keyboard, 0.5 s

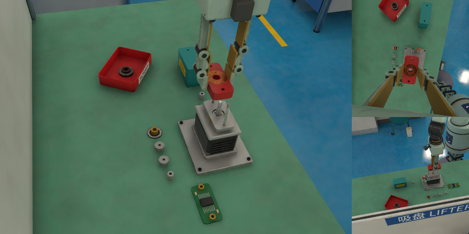R 106 490 589, -2 100 0, 96 2 27, 47. Base. Camera 732, 3 73 68, 100 -3 0

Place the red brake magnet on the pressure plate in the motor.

> d14 f18 w4 x8
